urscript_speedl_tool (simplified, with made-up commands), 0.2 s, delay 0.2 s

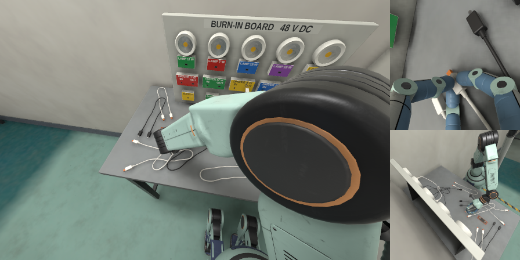R 13 510 384, 39 64 66, -34 76 -55, 8, tips 0 -9 142, 13 3 144, -12 3 144. Base. Head 10 54. Camera 1323, 0 80 59, 100 0 0

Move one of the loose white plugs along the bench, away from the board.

speedl(in_tool([0.000, -0.024, -0.021, 0.00, 0.00, 0.00]), a=5)
rq_move(255)
set_thumb([0.000, 0.000, 0.000])
set_index([0.000, 0.000, 0.000])
set_middle([0.000, 0.000, 0.000])
set_base([0.000, 0.000, 0.00])
set_head([0.00, 0.00])
